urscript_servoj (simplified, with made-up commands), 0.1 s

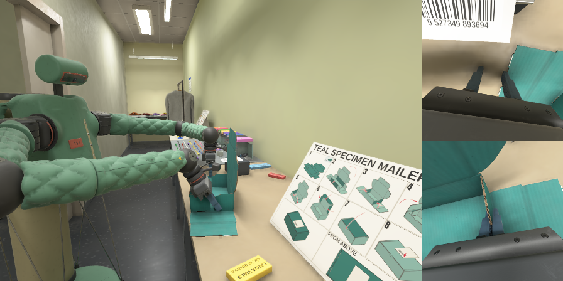R joints 86 50 -94 114 56 -66 61, 819 -188 22, 54 9 -84, 17 -99 0, 2. L joints 78 49 -81 110 83 -93 70, 730 212 13, 0 0 -100, 17 -99 0, 41. Torso joints 579. Base. Camera 917 -971 404, -15 97 -17, 99 15 -1
right: servoj([1.5010, 0.8799, -1.6366, 1.9810, 0.9698, -1.1570, 1.0694])
right: rq_move(250)
left: servoj([1.3675, 0.8562, -1.4127, 1.9280, 1.4431, -1.6221, 1.2304])
left: rq_move(160)
set_torso([0.579])
set_base([0.000, 0.000, 0.0000])

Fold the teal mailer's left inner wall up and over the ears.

right: servoj([1.4975, 0.8740, -1.6425, 1.9778, 0.9589, -1.1631, 1.0754])
right: rq_move(255)
left: servoj([1.3732, 0.8564, -1.3991, 1.9319, 1.4565, -1.6206, 1.2329])
left: rq_move(158)
set_base([0.000, 0.000, 0.0001])
